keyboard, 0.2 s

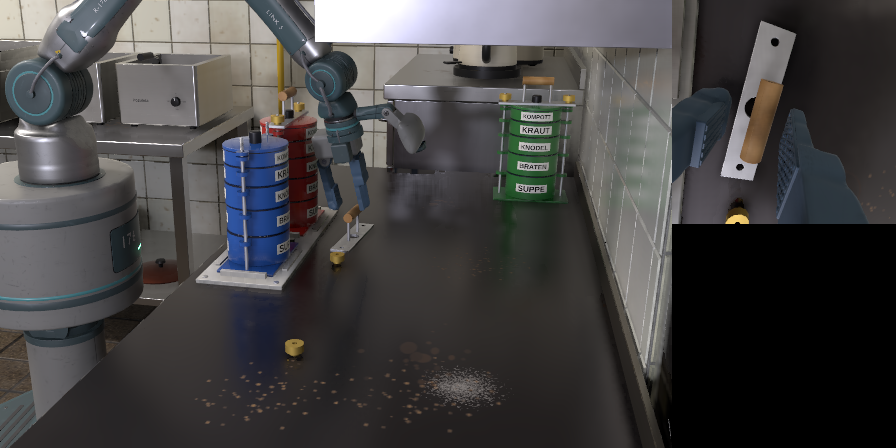R 45 430 1427, 22 97 11, 93 -17 -31, 40. Base. Camera 505, 0 32 95, 100 0 0

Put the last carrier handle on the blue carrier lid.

> a1 f13
